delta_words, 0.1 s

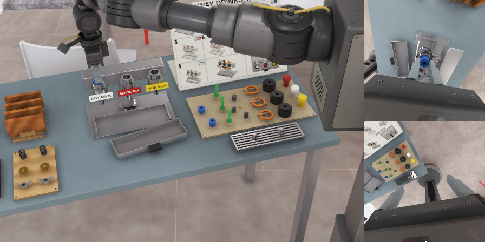R 475 684 1296, 0 100 0, 100 0 0, 110. L -287 927 1238, 0 100 0, -25 0 97, 22. Base. Camera 1131, -2 67 74, 100 3 0

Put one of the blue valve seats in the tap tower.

R right 0 L down 9 tipaway 0 close 6 B500500500
